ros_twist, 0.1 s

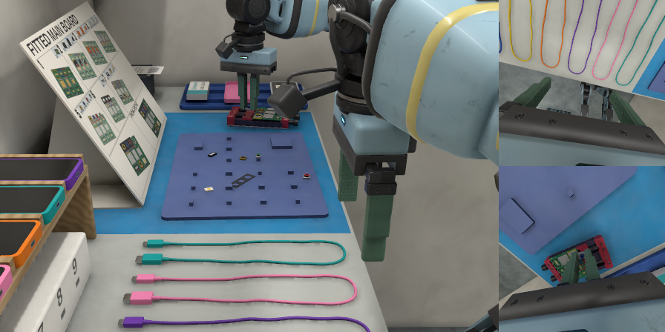R 495 -430 54, -1 0 -100, 92 -40 0, 12. L 404 226 141, 0 0 -100, 0 -100 0, 110. Base. Camera 537 722 426, -3 -91 -41, -100 4 0

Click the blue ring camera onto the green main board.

right_twist: {linear: {x: -0.055, y: -0.045, z: -0.031}, angular: {x: 0.04, y: 0.00, z: 0.47}}
right_gripper: {position: 0.011}
left_twist: {linear: {x: 0.000, y: 0.000, z: 0.000}, angular: {x: 0.00, y: 0.00, z: 0.00}}
left_gripper: {position: 0.110}
cmd_vel: {linear: {x: 0.000, y: 0.000}, angular: {z: 0.00}}
